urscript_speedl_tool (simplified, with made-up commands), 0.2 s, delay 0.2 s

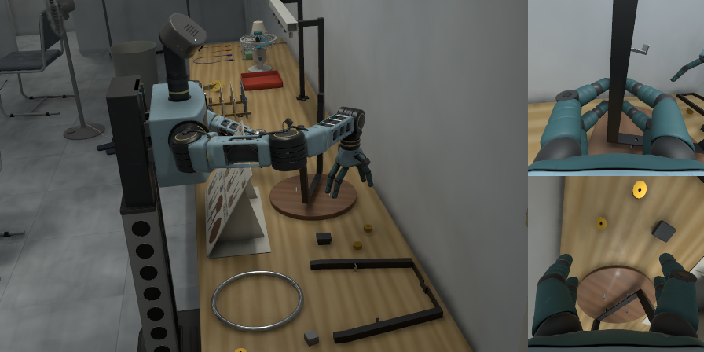R 215 880 1619, 0 100 0, -88 0 -47, 112, tips 19 -66 131, 19 66 131, -19 66 131, -19 -66 131. L 146 883 1932, 95 0 -31, -30 -24 -92, 12, tips 18 15 130, 19 -13 130, -19 -15 130, -19 13 130. Base. Camera 1025, -2 46 89, 100 5 0

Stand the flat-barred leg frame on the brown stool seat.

right: speedl(in_tool([0.000, 0.000, 0.000, 0.00, 0.00, 0.00]), a=5)
right: rq_move(0)
right: set_thumb([0.000, 0.000, 0.000])
right: set_index([0.000, 0.000, 0.000])
right: set_middle([0.000, 0.000, 0.000])
right: set_ring([0.000, 0.000, 0.000])
left: speedl(in_tool([-0.025, -0.006, 0.000, 0.00, 0.00, 0.00]), a=5)
left: rq_move(255)
left: set_thumb([0.000, 0.000, 0.000])
left: set_index([0.000, 0.000, 0.000])
left: set_middle([0.000, 0.000, 0.000])
left: set_ring([0.000, 0.000, 0.000])
set_base([0.000, 0.000, 0.00])
